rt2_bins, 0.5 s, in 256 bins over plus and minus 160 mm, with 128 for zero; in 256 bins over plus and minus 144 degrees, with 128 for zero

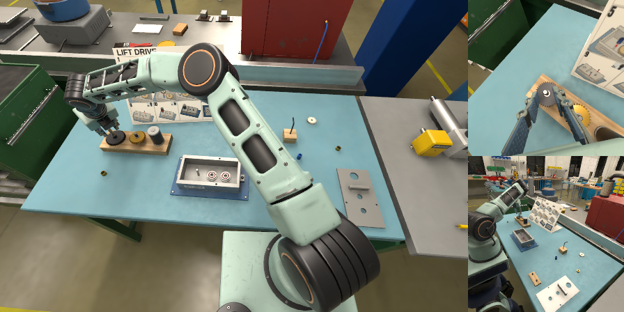R 474 618 105, 32 34 -88, 74 -68 1, 34. Base. Camera -10 137 692, 54 2 -84, 3 -100 0

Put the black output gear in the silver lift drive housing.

0 127 128 121 128 128 128 191 128 128 128
